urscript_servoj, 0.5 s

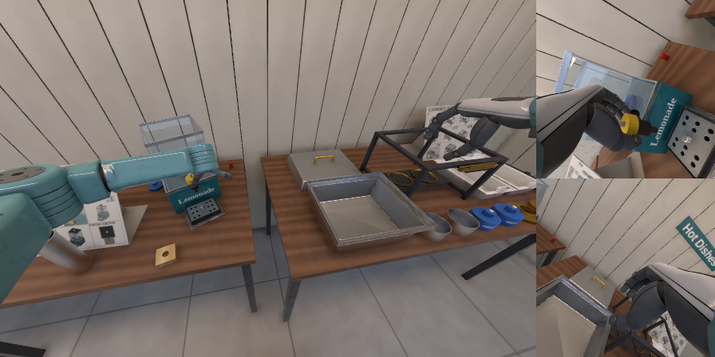R joints 74 67 -37 108 72 -71 19, 552 -337 403, 30 8 -95, 92 25 31, 47, tips 15 16 125, 21 78 126, 4 78 125. L joints 87 40 -91 89 29 -91 70, 612 332 189, 0 45 -89, -90 -38 -19, 42, tips 15 -18 124, 21 -75 126, 4 -75 125. Torso joints 299. Base. Head 6 40. Camera 155 10 604, 76 9 -65, 11 -99 0
servoj([1.3000, 1.1723, -0.6496, 1.8877, 1.2583, -1.2335, 0.3399]) # right
rq_move(130) # right
set_thumb([0.015, 0.016, 0.125]) # right
set_index([0.021, 0.078, 0.126]) # right
set_middle([0.004, 0.078, 0.125]) # right
servoj([1.5158, 0.6903, -1.5876, 1.5571, 0.5066, -1.5924, 1.2274]) # left
rq_move(143) # left
set_thumb([0.015, -0.018, 0.124]) # left
set_index([0.021, -0.075, 0.126]) # left
set_middle([0.004, -0.075, 0.125]) # left
set_torso([0.299])
set_base([0.000, 0.000, 0.0000])
set_head([0.1121, 0.7043])

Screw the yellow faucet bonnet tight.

servoj([1.5142, 0.6768, -1.5839, 1.5387, 0.5091, -1.6101, 1.2390]) # left
rq_move(199) # left
set_thumb([0.015, -0.028, 0.123]) # left
set_index([0.021, -0.067, 0.125]) # left
set_middle([0.004, -0.070, 0.125]) # left
set_base([0.000, 0.000, -0.0001])
